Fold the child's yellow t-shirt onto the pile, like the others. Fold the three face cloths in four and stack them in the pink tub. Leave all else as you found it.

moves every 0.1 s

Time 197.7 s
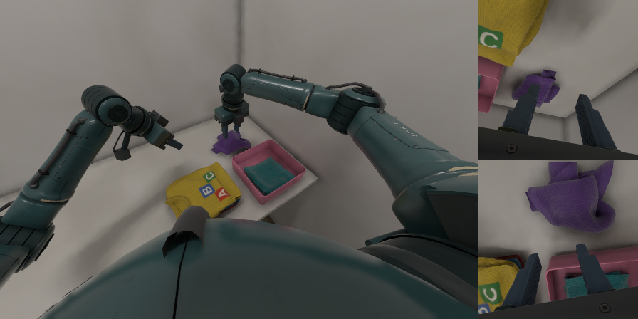C551 R491605367492599511577499563043e562551325 L447592342521587544422487562045e397581265 E486550

hold
hold
hold
hold
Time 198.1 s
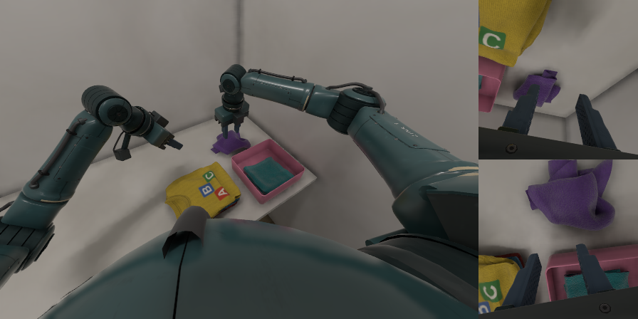C551 R491604367492599511577499563043e561551325 L447592343520587544422487562045e397581266 E486550

hold
R498509504500500500503
R495517508500501500500
R494521509
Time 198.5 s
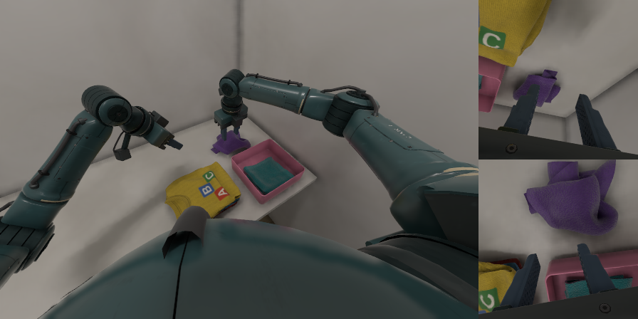C551 R489608368492599511578499563046e559552325 L447592343520587544422487562045e396581266 E486550

R495520509
R495519508500501500500
R495518508500501500504
R496518506500501500500
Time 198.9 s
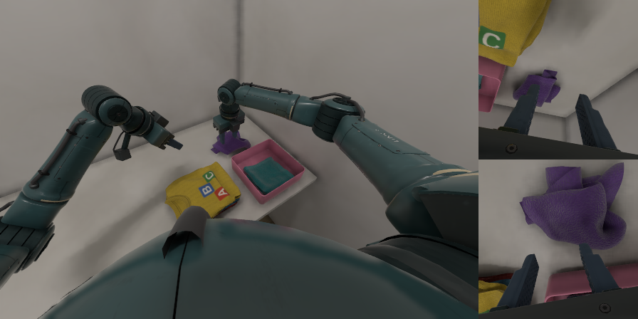C551 R487617372492599511579499562050e554556325 L447592343520587544422487562045e397581266 E486550

R497518505
R498517504
R498516503500501500500
R499515501
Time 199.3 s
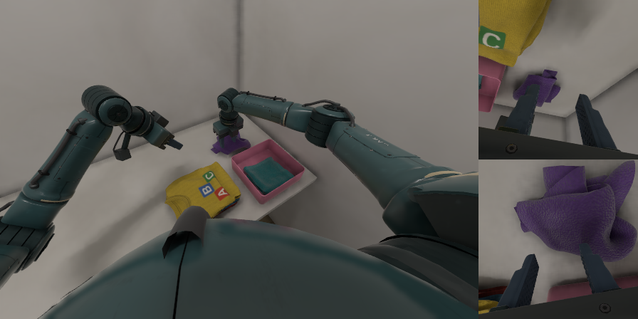C551 R486625374493599511579499561050e550559324 L447592343520587544422487562045e396581266 E486550

R500515501
R500515501
R499514501
R499514500
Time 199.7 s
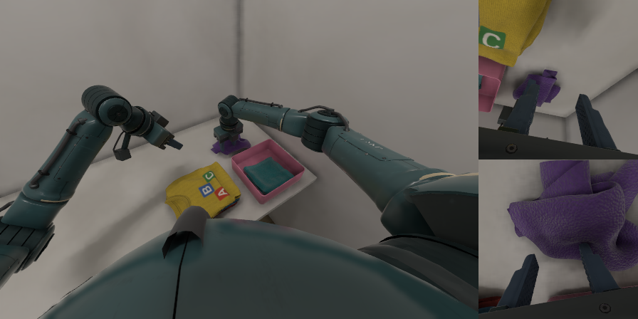C551 R486631374492599511579499561050e549562323 L447592343520587544422487562045e396581266 E486550

R500513500
R501513500
R500512501
R499512500
